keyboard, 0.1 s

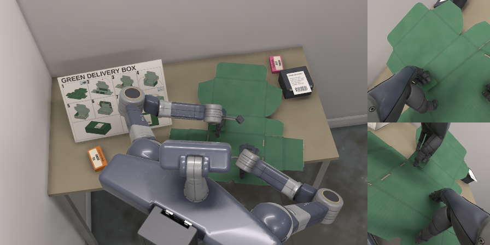R 159 1718 890, 0 100 -6, 15 6 99, 96, tips 15 -12 123, 22 106 124, 4 107 126, -13 107 122, -28 104 102. L 69 1690 1039, -4 99 -17, -22 -17 -96, 51, tips 15 -13 124, 21 -80 125, 4 -80 125, -12 -81 122, -27 -83 109. Base. Camera 2539, -4 84 54, 100 5 0

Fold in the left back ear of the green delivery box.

L> d4 r9 s11 e3
